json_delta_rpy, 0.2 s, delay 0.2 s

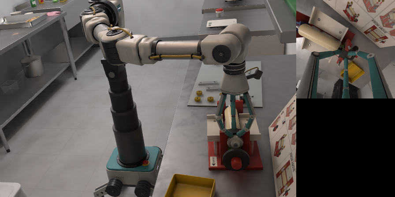R 589 -607 146, -1 0 -100, 8 -100 0, 22, tips 0 -23 199, 11 9 199, -12 9 198. Base. Camera 590 -1459 727, -26 85 -46, 97 22 -13

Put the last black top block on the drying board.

{"arm": {"position": {"x": -0.4, "y": 0.1, "z": 14.6}, "grip": 0.04}}
